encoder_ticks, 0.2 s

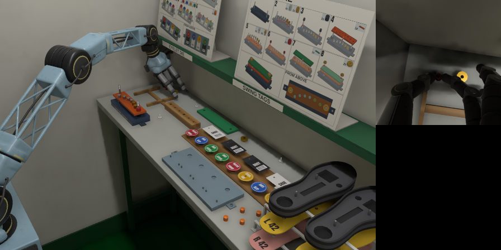R joints -26 53 2 46 -11 63 118, 947 401 27, 34 1 -94, 4 -100 0, 13, tips 0 -19 176, 30 96 175, 0 17 178, -30 113 166. Torso joints 258. Base. Camera 69 -1015 783, 50 70 -51, 81 -58 -1
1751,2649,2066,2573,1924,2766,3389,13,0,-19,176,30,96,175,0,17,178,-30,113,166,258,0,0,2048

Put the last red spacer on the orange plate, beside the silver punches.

1750,2645,2067,2569,1927,2770,3391,0,0,-13,174,30,94,176,0,8,175,-30,105,171,258,0,0,2048
